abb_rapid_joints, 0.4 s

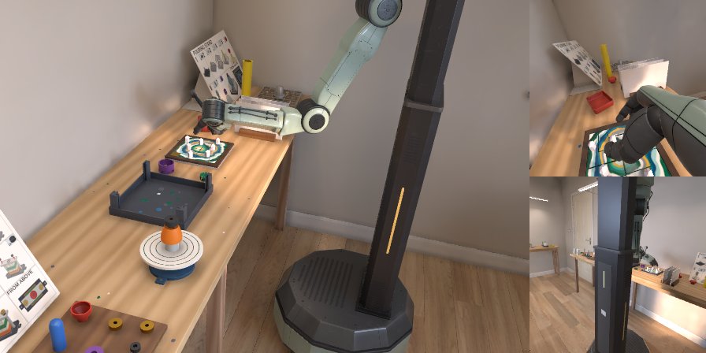R joints -33 20 81 -55 -109 148, 619 103 891, 63 -27 -73, -42 -91 -2, 29, tips 19 23 149, 20 89 150, 8 52 89, -13 48 79. Torso joints 670. Base. Camera -49 1693 1678, 22 -84 -49, -95 -30 8
MoveAbsJ [-33.3,20.1,81.4,-55.3,-108.8,147.8], vmax, fine, tool0;
g_MoveTo 28.8;
Set_thumb [19.5,22.8,148.9];
Set_index [19.6,89.4,150.0];
Set_middle [8.2,52.1,89.1];
Set_ring [-13.3,48.4,79.2];
Set_torso [670.0];
Set_base [0.0,0.0,0.0];

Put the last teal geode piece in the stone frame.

MoveAbsJ [-31.5,8.1,102.5,-58.1,-105.3,133.9], vmax, fine, tool0;
g_MoveTo 29.3;
Set_thumb [19.6,22.6,148.9];
Set_index [19.4,89.7,150.1];
Set_middle [8.1,52.0,88.7];
Set_ring [-13.3,48.4,79.3];
